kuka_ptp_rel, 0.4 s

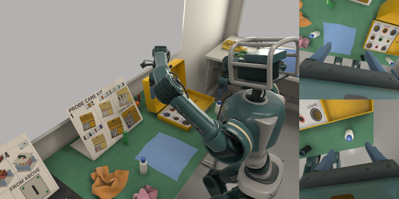R joints 70 95 -55 139 -78 98 -137, 268 -345 962, 0 0 -100, 2 -100 0, 88. L joints 136 20 -116 84 -47 89 -126, 453 85 1118, 1 0 -100, 0 -100 0, 96. Torso joints 331. Base. Camera -109 931 1753, 49 -67 -56, -81 -59 0

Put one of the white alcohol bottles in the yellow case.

R: PTP_REL {A1 -4.96, A2 1.30, A3 -6.21, A4 1.29, A5 -7.65, A6 -8.32, A7 -0.68}
R: GRIP(75.5)
L: PTP_REL {A1 1.77, A2 11.26, A3 -3.72, A4 12.63, A5 -4.10, A6 -3.19, A7 -0.44}
L: GRIP(88.0)
